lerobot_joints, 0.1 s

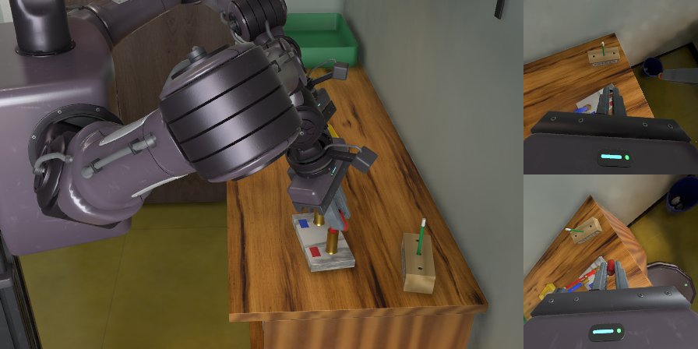R joints 152 50 -135 136 -61 6 -140, 434 -193 191, 41 4 -91, -70 -63 -34, 13. L joints 109 22 -91 109 -66 -5 135, 486 -70 207, 39 -37 -84, -69 -72 -1, 5. Torso joints 654. Base. Camera 56 -864 740, 30 80 -53, 94 -34 1
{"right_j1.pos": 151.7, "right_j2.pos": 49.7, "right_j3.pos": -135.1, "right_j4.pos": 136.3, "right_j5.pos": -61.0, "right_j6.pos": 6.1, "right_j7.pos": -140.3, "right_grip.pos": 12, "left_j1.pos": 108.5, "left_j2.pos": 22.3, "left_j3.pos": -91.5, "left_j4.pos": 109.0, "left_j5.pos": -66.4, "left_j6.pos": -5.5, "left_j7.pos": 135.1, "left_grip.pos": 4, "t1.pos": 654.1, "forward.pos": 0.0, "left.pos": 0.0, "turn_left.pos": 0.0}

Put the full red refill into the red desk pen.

{"right_j1.pos": 151.8, "right_j2.pos": 49.7, "right_j3.pos": -135.1, "right_j4.pos": 136.2, "right_j5.pos": -61.1, "right_j6.pos": 6.2, "right_j7.pos": -140.3, "right_grip.pos": 0, "left_j1.pos": 106.8, "left_j2.pos": 22.3, "left_j3.pos": -94.6, "left_j4.pos": 109.7, "left_j5.pos": -63.2, "left_j6.pos": -8.3, "left_j7.pos": 134.6, "left_grip.pos": 6, "t1.pos": 653.3, "forward.pos": 0.0, "left.pos": 0.0, "turn_left.pos": 0.0}
